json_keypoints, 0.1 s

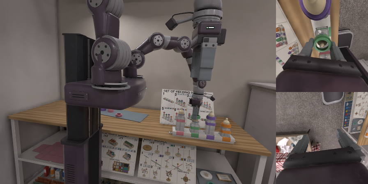R 331 -247 440, 0 0 -100, 0 100 0, 94. L 464 341 142, 0 0 -100, -34 -94 0, 56. Base. Camera 239 -675 455, -17 97 -17, 98 18 5
{"right": {"points": [331.4, -247.1, 560.0, 331.1, -304.2, 440.0, 331.1, -190.2, 439.9]}, "left": {"points": [464.0, 340.9, 262.0, 450.5, 305.7, 141.9, 476.8, 377.2, 142.1]}, "base": [0.0, 0.0, 0.000]}

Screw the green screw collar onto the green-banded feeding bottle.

{"right": {"points": [331.4, -247.1, 559.9, 331.3, -304.3, 440.0, 331.3, -190.3, 439.8]}, "left": {"points": [464.0, 341.7, 251.8, 452.2, 311.1, 131.7, 475.0, 373.2, 131.9]}, "base": [-0.1, 0.0, 0.000]}
